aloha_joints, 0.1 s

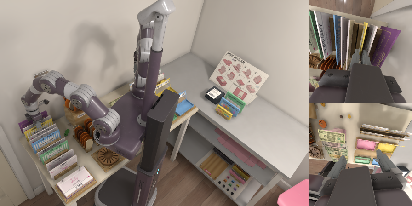R joints 58 7 12 129 0 33 -59, 207 -422 371, 0 1 -100, 1 -100 -1, 94. L joints 4 49 24 71 0 35 67, 528 220 199, 0 0 -100, 94 -33 0, 12. Torso joints 884. Base. Camera -369 819 1434, 22 -67 -71, -89 -44 13
[0.068, 0.859, 0.420, 1.243, -0.003, 0.618, 1.169, 0.13, 1.017, 0.115, 0.206, 2.256, 0.009, 0.568, -1.032, 1.00, 0.884, 0.000, 0.000, 0.000]

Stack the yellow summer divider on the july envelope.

[0.068, 0.872, 0.424, 1.237, -0.004, 0.609, 1.170, 0.00, 1.017, 0.114, 0.207, 2.256, 0.009, 0.568, -1.033, 1.00, 0.884, 0.000, 0.000, 0.000]
